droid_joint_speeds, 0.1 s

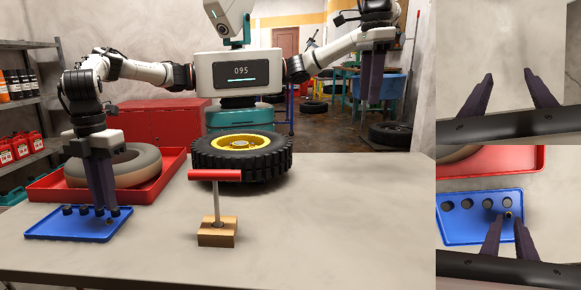R joints 107 39 -122 54 113 -81 37, 590 -389 905, 0 0 -100, 45 89 0, 22. L joints 127 47 -107 88 -66 101 -64, 468 283 1077, 0 0 -100, -97 25 0, 62. Torso joints 314. Base. Camera 1179 -169 1197, -95 6 -29, 8 99 -6

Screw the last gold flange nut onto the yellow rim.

[-0.08, 0.01, 0.01, 0.02, -0.02, 0.08, 0.01, 0.83, 0.00, 0.00, 0.00, 0.00, 0.00, 0.00, 0.00, 0.52, 0.000, 0.000, 0.000, 0.00]
